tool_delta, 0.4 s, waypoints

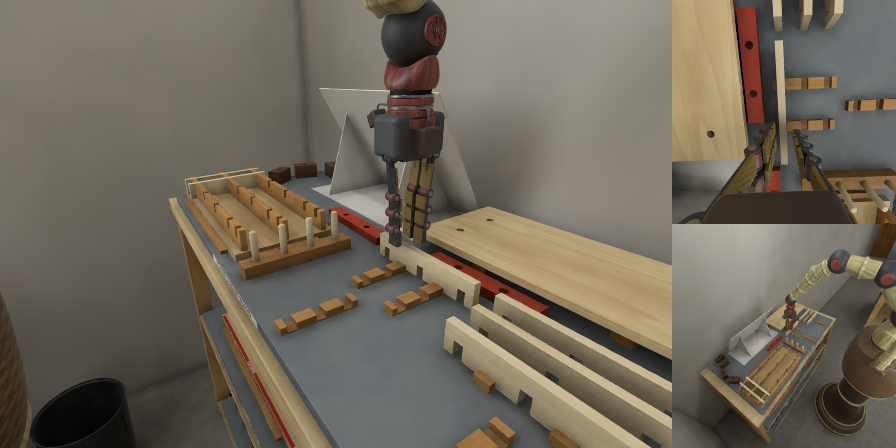R 102 235 528, 0 100 0, -86 0 -52, 26. Base. Camera 321, -1 38 92, 100 3 0

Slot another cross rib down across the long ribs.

R500499529500500500500
